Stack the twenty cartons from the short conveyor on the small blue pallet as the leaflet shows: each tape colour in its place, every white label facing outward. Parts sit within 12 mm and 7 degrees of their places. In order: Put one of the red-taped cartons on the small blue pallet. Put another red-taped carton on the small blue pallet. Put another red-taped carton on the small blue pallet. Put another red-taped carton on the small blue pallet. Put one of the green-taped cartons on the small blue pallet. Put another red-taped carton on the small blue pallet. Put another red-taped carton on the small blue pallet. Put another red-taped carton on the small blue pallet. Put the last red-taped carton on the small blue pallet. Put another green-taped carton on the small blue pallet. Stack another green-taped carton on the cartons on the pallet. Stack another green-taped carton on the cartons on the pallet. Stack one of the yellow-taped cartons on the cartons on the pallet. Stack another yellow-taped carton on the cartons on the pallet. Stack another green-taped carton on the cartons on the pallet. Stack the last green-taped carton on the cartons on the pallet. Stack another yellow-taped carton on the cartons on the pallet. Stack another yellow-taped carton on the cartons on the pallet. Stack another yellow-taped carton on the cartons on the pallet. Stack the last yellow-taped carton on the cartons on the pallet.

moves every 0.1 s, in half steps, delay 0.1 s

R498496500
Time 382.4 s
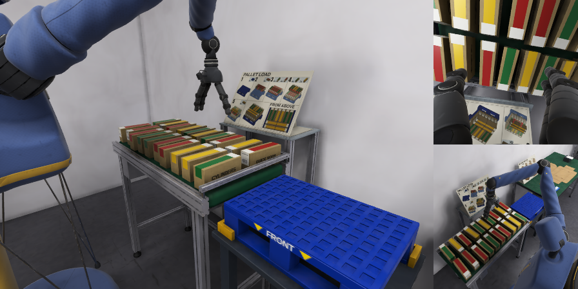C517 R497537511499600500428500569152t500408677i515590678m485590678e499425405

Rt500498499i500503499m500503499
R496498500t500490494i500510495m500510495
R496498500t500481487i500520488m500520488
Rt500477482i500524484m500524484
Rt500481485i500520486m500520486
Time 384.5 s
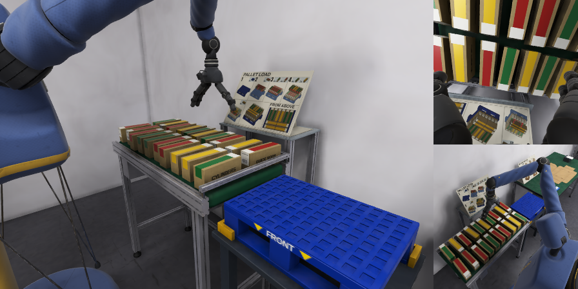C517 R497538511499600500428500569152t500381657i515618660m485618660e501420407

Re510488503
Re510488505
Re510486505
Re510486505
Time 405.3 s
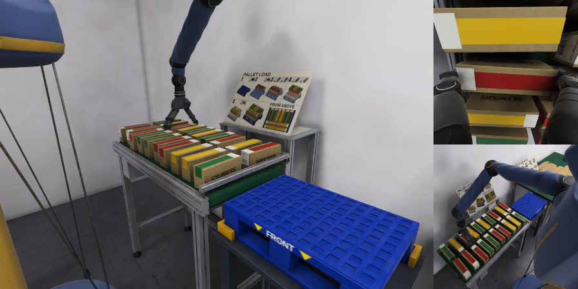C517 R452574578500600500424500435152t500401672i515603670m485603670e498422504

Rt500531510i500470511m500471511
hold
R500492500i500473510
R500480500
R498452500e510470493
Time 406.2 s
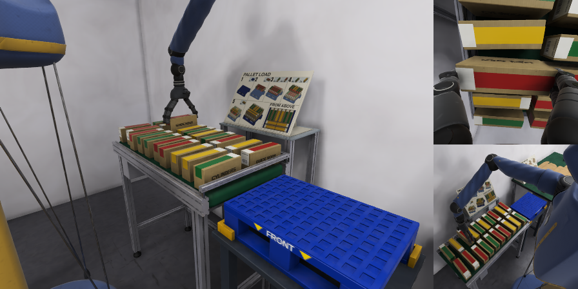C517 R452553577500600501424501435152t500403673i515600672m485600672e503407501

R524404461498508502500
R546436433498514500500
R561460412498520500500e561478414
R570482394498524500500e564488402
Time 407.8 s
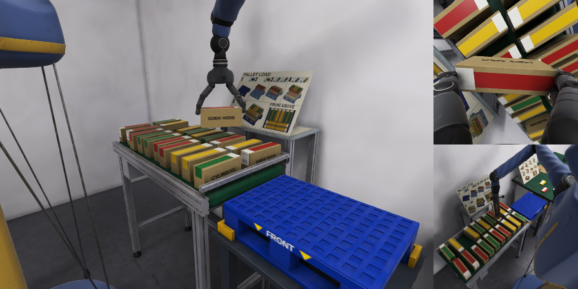C517 R511538494499600501400500496152t500403673i515600672m485600672e539400402

R575490387498524498500
R575494387500526498500
R575490387500526500500
R575492385498526500500
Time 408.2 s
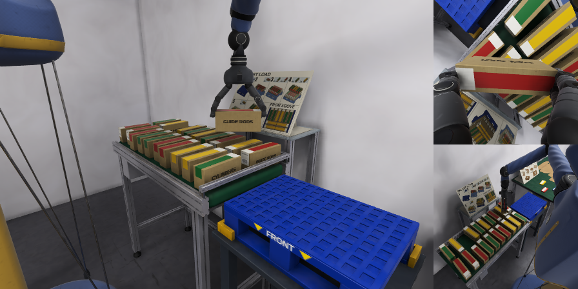C517 R528537470499600501401499515152t500403673i515600672m485600672e534404372

R573492389498526498500e463528384
R575492387498526498500e455530388
R575492387500526498500e454534397
R573490389500524498500
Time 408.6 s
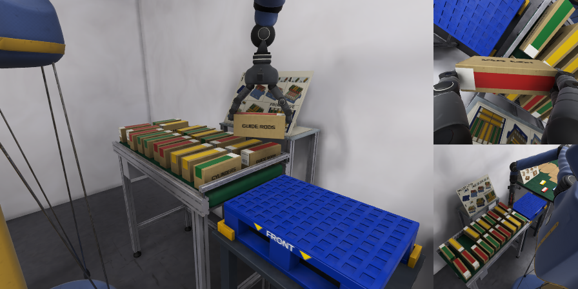C517 R545537447499600501406499533152t500403673i515600672m485600672e525411347

R573492387498524498500
R575490387498526498500
R575490389500526498500e460520438
R575492387500526498500e463522446
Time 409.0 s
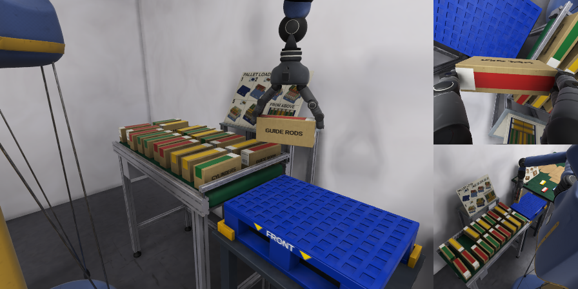C517 R561536423499600501413499550152t500403673i515600672m485600672e516415331

R575492387498526498500e469516458
R575490389498524498500e474508466
R575490389498526498500e480506475
R574492391500526498500e485504481
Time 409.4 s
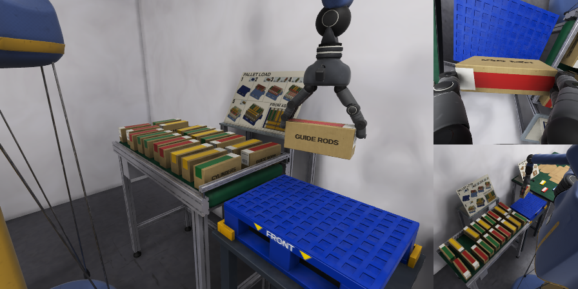C517 R578536399499600500424499565152t500403673i515600672m485600672e509418321

R566494400498522498500e494500492
R553498421498518498500e502480502
R539502444498514498500e517462515
R520506469e517466517
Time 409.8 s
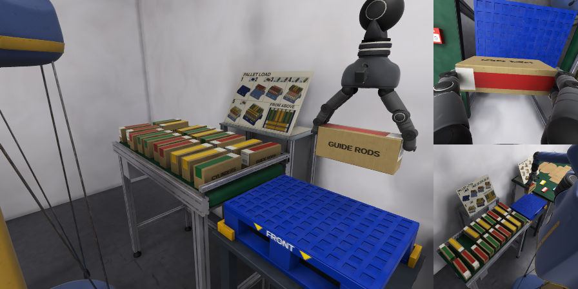C517 R590537382499600501434499575152t500403673i515600672m485599672e508415320

R507506490e515480517
R500500500500500496500e511490511
hold
R496494500
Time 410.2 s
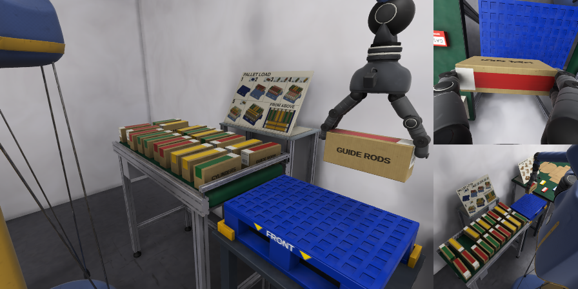C517 R591539380500600500435500576152t500403673i515600672m485599672e509412320

hold
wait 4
R496492500
R496490502
hold
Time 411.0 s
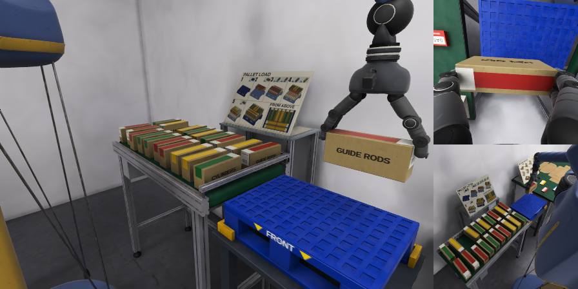C517 R591539380500600500435500576152t500403673i515600672m485599672e509412320

R496492500
hold
hold
R502494502t500529510i500473510
R508496508500502500500
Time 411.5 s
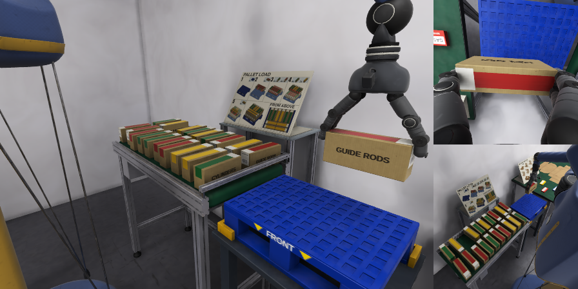C517 R592539381500600500435500576152t500402673i515599672m485599672e509412321

R521498517
R531500522500502500500
R538504528500502500500
R538508528500502500500
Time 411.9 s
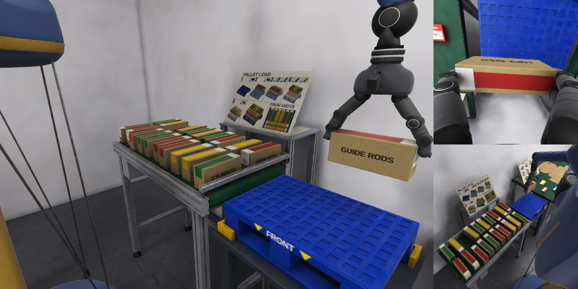C517 R598541385500600500436500577152t500402672i515599672m485599672e515411328

R532522524
R521540515
R510560505
R502574502
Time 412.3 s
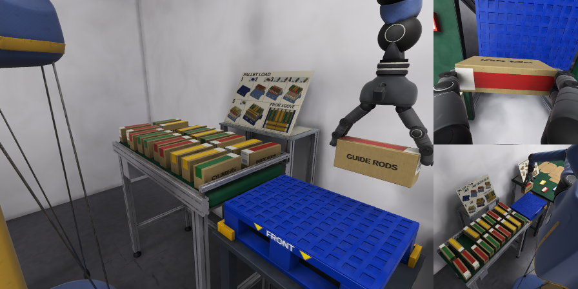C517 R604551389499600500436500577152t500402672i515599673m485599672e521410339

R496578498
R496574498
R496560496
R494544498
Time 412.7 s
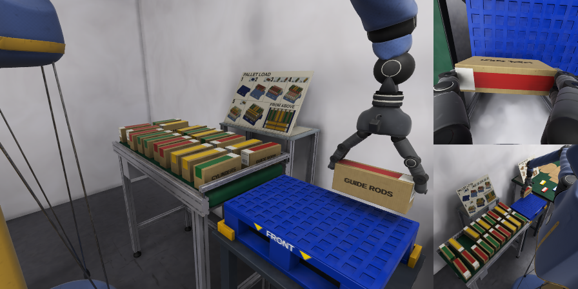C517 R604568389499600500436500577152t500402672i515599673m485599672e527411351

R494530496
R494518498
R496506498
R496500498
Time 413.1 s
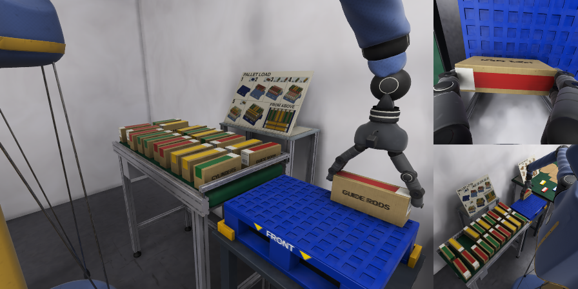C517 R604574389500600500436500577152t500402672i515599673m485599672e529411355

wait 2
R496500498t500523508i500481507m500481507
R496498498t500507503i500494503m500494503
Rt500499500i500501500m500501500
R496496500t500498499i500502499m500502499
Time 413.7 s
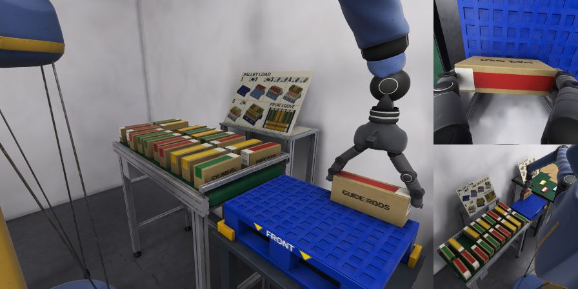C517 R604574389500600500436500577152t500399671i515601672m485601672e529411355

Rt500497498i500503498m500503498
R496494500t500498498i500503498m500503498
R496486498i500502498m500502498
R496476498
R496460498t500497498i500501499m500501499
